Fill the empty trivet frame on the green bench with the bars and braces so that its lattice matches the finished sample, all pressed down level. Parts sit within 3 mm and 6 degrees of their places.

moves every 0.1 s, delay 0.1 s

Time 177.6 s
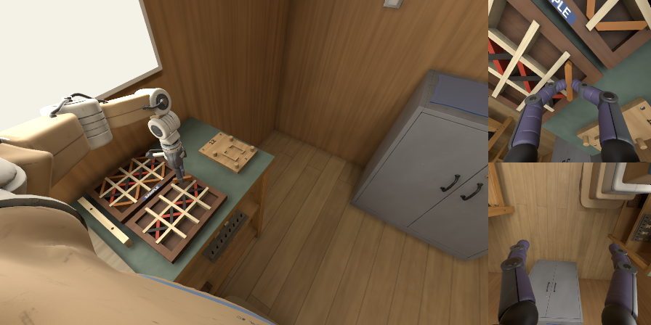C549 R613588233500600500414500552126t500426646i500574647e616491184 L443660369501600495480505598003t500509645i500490646e420568330 E531549

L499503498
L500502498
L501502497
L501501495
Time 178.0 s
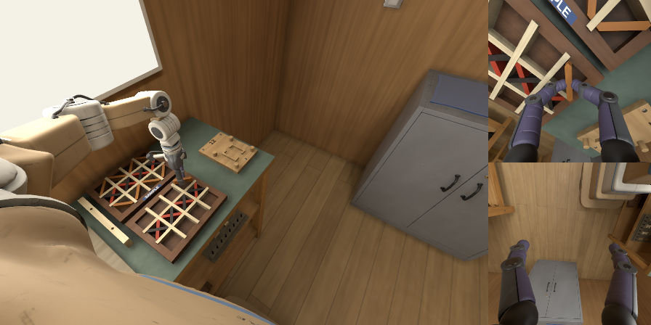C549 R613588233500600500414500552126t500426646i500574647e616491184 L443662369501600495480505598003t500509645i500490646e421569329 E531549

L500501496
L500502498
L500504499
L499504499
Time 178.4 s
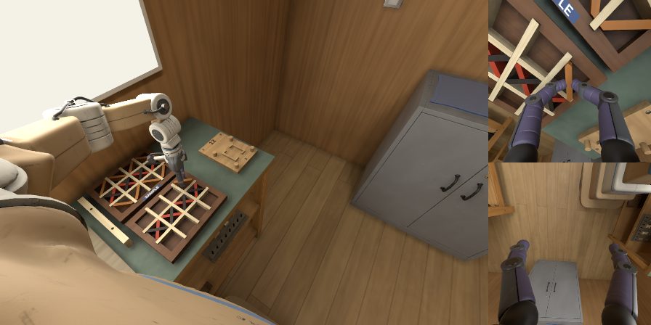C549 R613588233500600500414500552126t500426646i500574647e616491184 L443663368501600495480505598003t500509645i500490646e421570329 E531549

L499504499
L500504499
L500504499
L500503499
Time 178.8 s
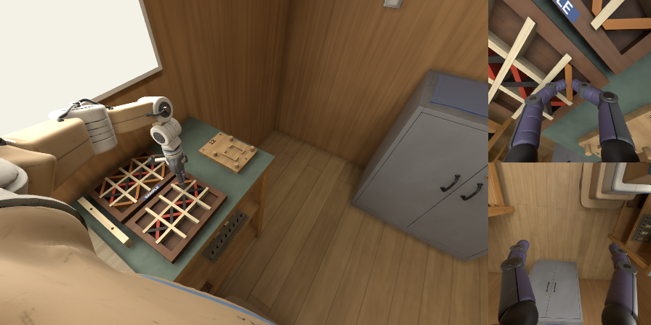C549 R613588233500600500414500552126t500426646i500574647e616491184 L443666368501600495480505598003t500509645i500490646e423571329 E531549

hold
hold
hold
Lt500486493i500525487
Lt500501500i500501500
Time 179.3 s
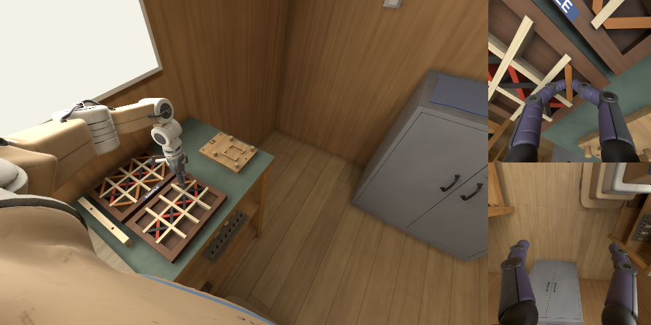C549 R613588233500600500414500552126t500426646i500574647e616491184 L443666368501600495480505598004t500510645i500490646e423571329 E531549

L500500498t500502500i500498500
Lt500503500i500496500
hold
hold
L499498498i500498500
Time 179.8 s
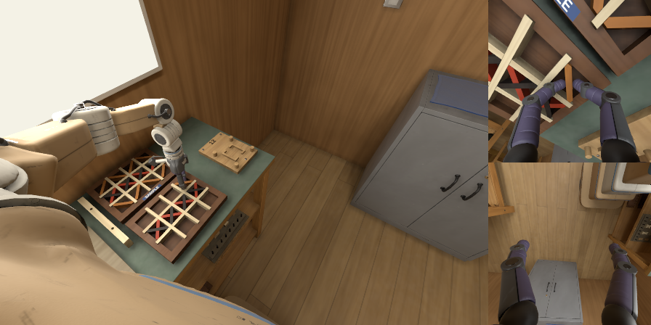C549 R613588233500600500414500552126t500426646i500574647e616491184 L443667368501600495480505598011t500513645i500486646e423571329 E531549

Li500498500
hold
L500497499
hold
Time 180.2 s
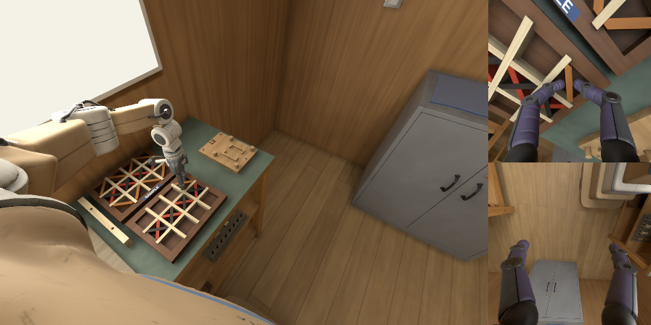C549 R613588233500600500414500552126t500426646i500574647e616491184 L443667368501600495480505598012t500514645i500485646e423571329 E531549

L500497498
L500496498t500503500i500499500
L500494498t500503501
L500491498t500503501i500499500
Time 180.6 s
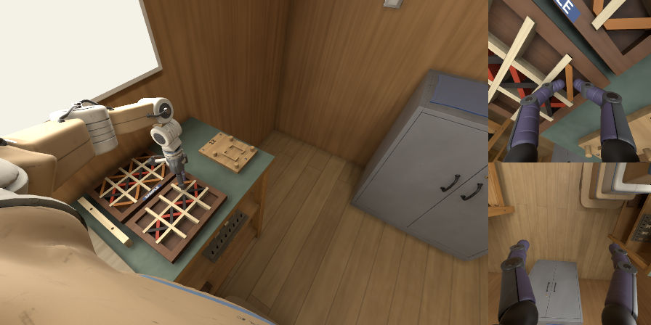C549 R613588233500600500414500552126t500426646i500574647e616491184 L443666368501600495480505598015t500516645i500484646e422571329 E531549

L499486497
L498485492
L497488483500498500500
L494492472500496500500
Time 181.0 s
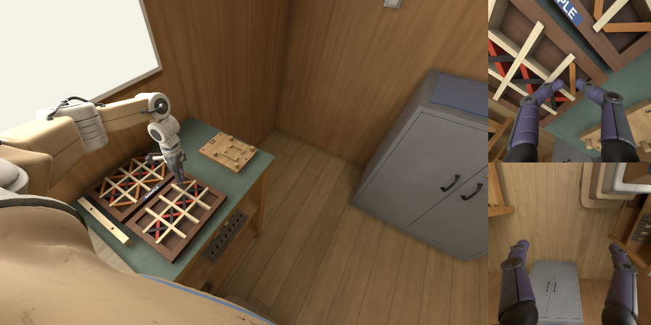C549 R613588233500600500414500552126t500426646i500574647e616491184 L443661364501600495479505598017t500517646i500483646e415569327 E531549

L492495462500494500500
L490497454500493500500
L489498449500492500500
L489499445500492500500
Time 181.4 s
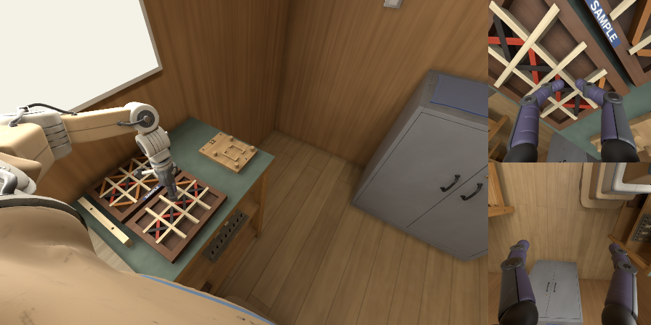C549 R613588233500600500414500552126t500426646i500574647e616491184 L439660346501600497469503595017t500517646i500483646e400567319 E531549

L489499444500492500500
L489499444500491500500
L489499445500491500500
L489499445500492499500
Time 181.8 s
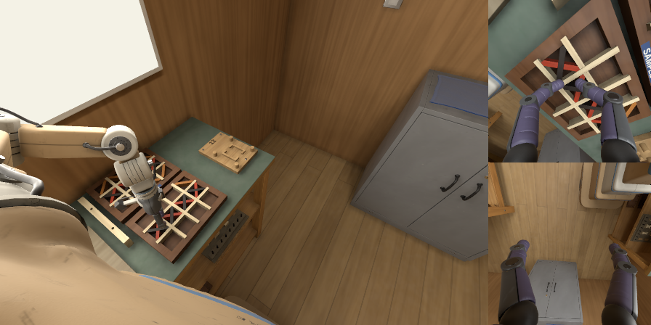C549 R613588234500600500414500552126t500426646i500574647e616491184 L434660323500600498457502590017t500517646i500483646e389562312 E531549

L489499444500492499500
L489499445500492500500
L489499445500492500500
L489499445500492500500
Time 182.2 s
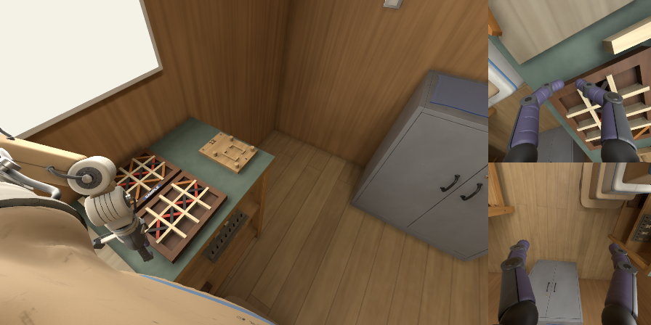C549 R613588234500600500414500552126t500426646i500574647e616491185 L430660299501600499446501584017t500517646i500483646e383557307 E531549

L489499445501492500500
L490500447501492500500
L490501451501492500500
L491501459501493500500
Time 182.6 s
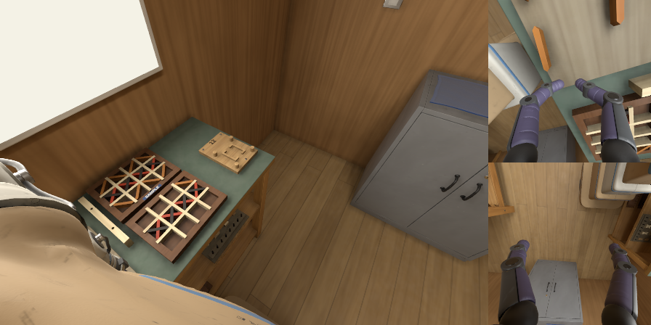C549 R613588234500600500414500552126t500426646i500574647e616491185 L425660276500600499436501577017t500517646i500483646e379558301 E531549

L492501467501494500500
L495502478
L497502487501498499500
L498501494
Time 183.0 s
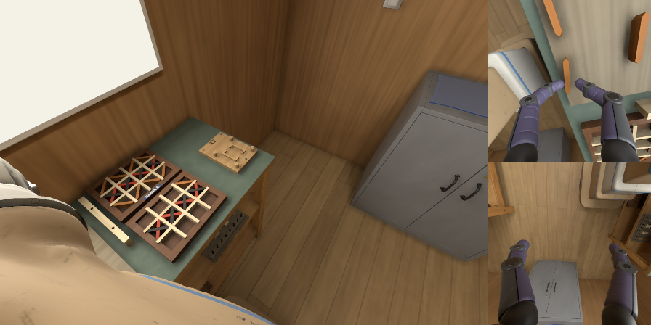C549 R613588234500600500414500552126t500426646i500574647e616491185 L423661265500600499432500573017t500517646i500483646e377563292 E531549

L500500498501499500500
hold
hold
hold
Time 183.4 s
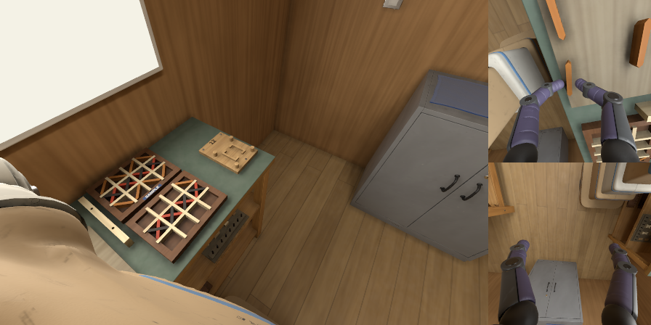C549 R613588234500600500414500552126t500426646i500574647e616491185 L423661265500600500431500572017t500517646i500483646e377564291 E531549

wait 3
L500500500
hold
L499499500
hold
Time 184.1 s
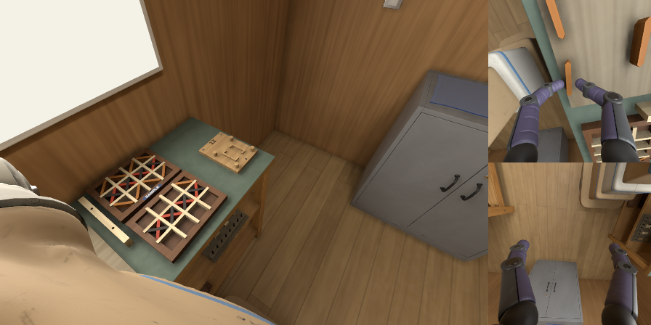C549 R613588234500600500414500552126t500426646i500574647e616491185 L422661265500600500431500572017t500517646i500483646e377564291 E531549

hold
L501502499
L501505499
L501508500
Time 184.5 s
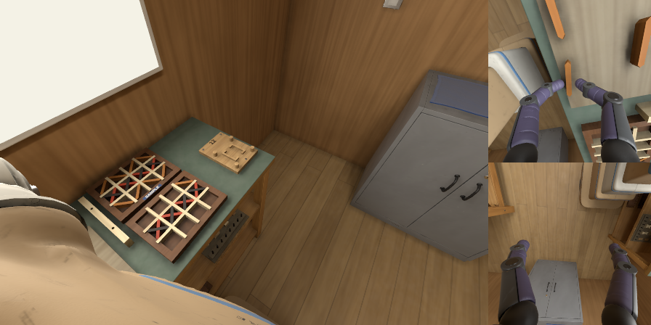C549 R613588234500600500414500552126t500426646i500574647e616491185 L423662265500600500431500572017t500517646i500483646e377564291 E531549

L500510500t500495500i500505500
L500507499
L500503499t500495500i500505500
L500501499t500495500i500505500
